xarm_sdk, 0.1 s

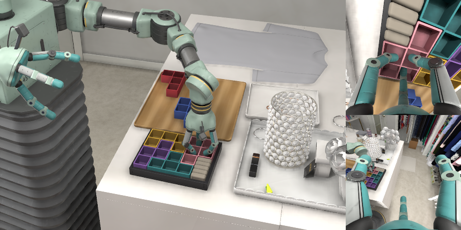R 407 -265 440, 88 26 -39, 13 -93 -33, 142, tips 0 -82 147, 71 41 147, -71 41 147. L 602 105 34, 1 -4 -100, -57 -82 2, 27, tips 0 21 146, 19 -10 147, -19 -11 146. Base. Camera 1025 -1025 1059, -33 73 -59, 91 41 -1
right.set_servo_cartesian([406.6, -265.0, 440.1, -139.4, -59.1, -28.5])
right.set_gripper_position(850)
right.move_thumb(0.0, -81.8, 146.7)
right.move_index(70.7, 40.8, 146.7)
right.move_middle(-70.7, 40.8, 146.7)
left.set_servo_cartesian([601.7, 105.4, 34.4, 178.6, -1.6, -34.6])
left.set_gripper_position(159)
left.move_thumb(0.0, 21.1, 146.2)
left.move_index(18.6, -10.3, 146.8)
left.move_middle(-18.6, -10.6, 146.4)
base.move(0.0, 0.0, 0.0)

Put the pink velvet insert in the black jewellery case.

right.set_servo_cartesian([406.7, -265.2, 440.0, -139.4, -59.1, -28.6])
left.set_servo_cartesian([600.8, 104.1, 43.6, 178.6, -1.6, -34.6])
left.set_gripper_position(156)
left.move_thumb(0.0, 21.2, 146.2)
left.move_index(18.4, -10.3, 146.8)
left.move_middle(-18.9, -10.9, 146.3)
base.move(0.0, -0.2, 0.0)
